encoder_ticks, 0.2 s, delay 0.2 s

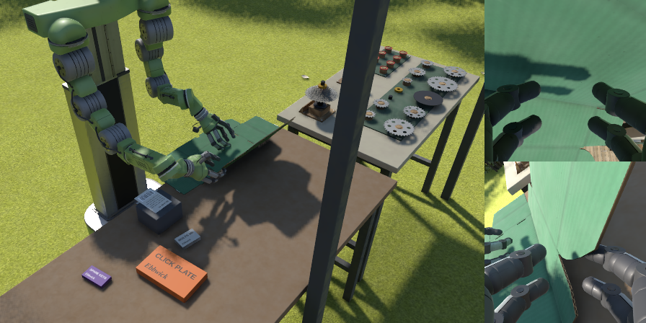R joints 3 13 36 54 99 -115 80, 600 -8 882, 10 87 -48, 84 -33 -42, 33, tips 18 -24 147, 18 24 147, -18 25 146, -18 -24 146. L joints -17 -40 46 106 0 -95 -23, 467 200 821, 61 30 -73, -42 91 2, 46, tips 19 32 146, 18 -31 146, -18 -31 147, -18 31 147. Torso joints 630. Base. Camera 1527 -986 2002, -49 60 -63, 77 64 1
2086,2198,2459,2661,3177,744,2954,33,18,-24,147,18,24,147,-18,25,146,-18,-24,146,1850,1597,2571,3254,2050,964,1788,46,19,32,146,18,-31,146,-18,-31,147,-18,31,147,630,0,0,2048

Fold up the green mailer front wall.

2059,2086,2554,2808,3014,694,2996,34,18,-26,147,18,25,147,-18,26,146,-18,-25,146,1902,1672,2624,3165,2191,860,1712,60,18,38,147,18,-38,146,-18,-38,147,-18,38,147,630,0,0,2048
